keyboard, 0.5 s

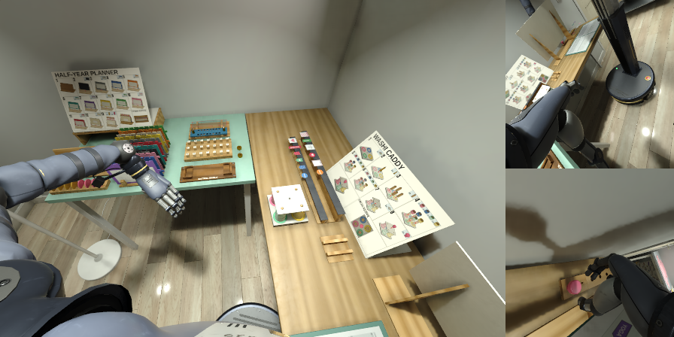R 626 704 -152, -18 98 -11, 77 7 -64, 44, tips 15 17 124, 24 76 125, 7 77 125, -10 40 66, -22 39 60. L -325 628 358, 0 100 0, -83 0 56, 96, tips 15 34 108, 21 -127 110, 4 -128 111, -12 -128 107, -30 -123 86. Base. Head 12 50. Camera 798, 0 77 64, 100 0 0

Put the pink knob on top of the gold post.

R> d1 f38 s1 e4 l1 x2 thumb 0 3 0 middle -1 -2 0
